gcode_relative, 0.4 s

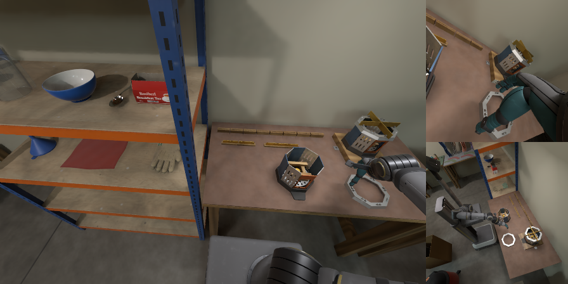R 402 -328 121, 3 -1 -100, 82 -58 2, 76, tips 13 -5 105, 18 84 105, 3 83 106. Base. Camera 18 165 668, 68 6 -73, 9 -100 0

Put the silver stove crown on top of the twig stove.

G91 G1 X6.3 Y-76.2 Z-42.6 A0.6 B1.1 C-18.7 S75.9
